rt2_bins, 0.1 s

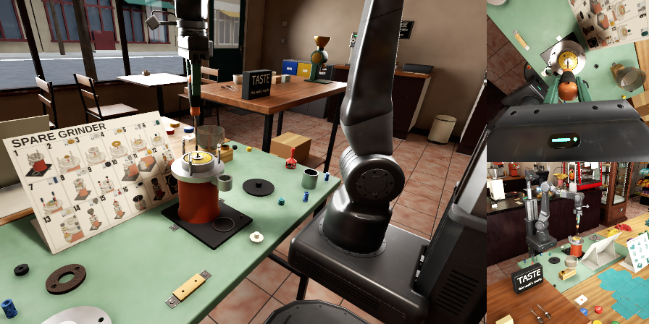R 476 158 387, 0 0 -100, 90 -44 0, 31. Base. Camera -53 606 515, 56 -71 -43, -77 -64 5

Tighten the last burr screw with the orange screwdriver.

0 128 132 128 128 128 173 205 128 128 128
